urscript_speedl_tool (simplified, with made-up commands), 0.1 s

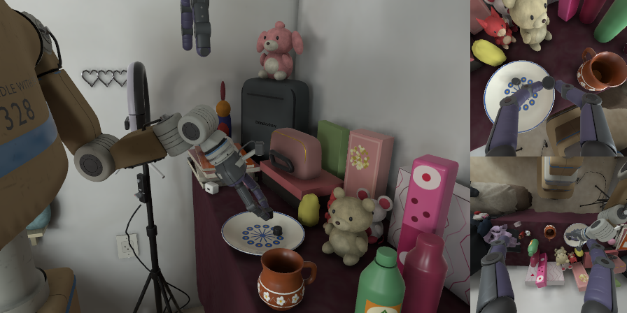R -55 14 494, 0 100 0, -25 0 97, 126, tips 0 -74 146, 0 74 147. L 63 370 679, 59 81 -7, -12 0 -99, 17, tips 0 17 146, 0 -16 146. Camera 496, 0 34 94, 100 0 0

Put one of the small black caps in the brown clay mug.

right: speedl(in_tool([0.000, 0.000, 0.000, 0.00, 0.00, 0.00]), a=5)
right: rq_move(0)
right: set_thumb([0.000, 0.000, 0.000])
right: set_index([0.000, 0.000, 0.000])
left: speedl(in_tool([0.051, 0.211, 0.023, -0.09, 0.16, 0.21]), a=5)
left: rq_move(249)
left: set_thumb([0.000, 0.010, 0.000])
left: set_index([0.000, -0.010, 0.000])
